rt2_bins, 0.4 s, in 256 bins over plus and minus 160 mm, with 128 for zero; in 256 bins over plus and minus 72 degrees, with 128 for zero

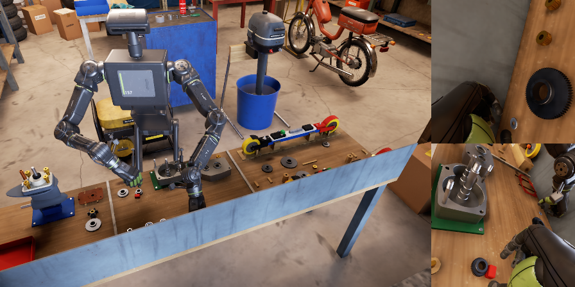R 469 4 73, 0 0 -100, 19 98 0, 23, tips 15 21 125, 15 73 126, 7 43 74, -10 40 66, -21 39 60. L 666 321 31, 8 41 -91, -98 19 0, 13, tips 18 -27 106, 18 -67 107, 6 -43 75, -10 -40 66, -22 -39 59. Base. Camera 1412 340 1089, -77 3 -64, 2 100 1

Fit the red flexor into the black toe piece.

0 128 128 128 128 128 128 196 128 128 128 128 128 128 128 128 128 128 128 128 128 128 128 137 140 106 128 128 128 221 128 128 128 128 128 128 128 128 128 128 128 128 128 128 128 128 128 128
